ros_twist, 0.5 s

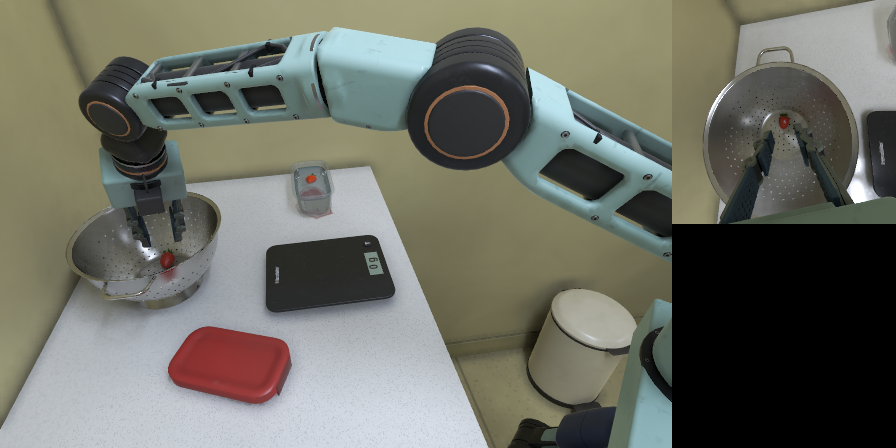R 764 230 1032, 41 -12 -91, -48 -87 -10, 36. Camera 205 463 1431, 50 -62 -60, -79 -61 -4

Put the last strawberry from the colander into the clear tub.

twist: {linear: {x: 0.058, y: -0.013, z: -0.128}, angular: {x: -0.05, y: 0.01, z: 0.10}}
gripper: {position: 0.036}
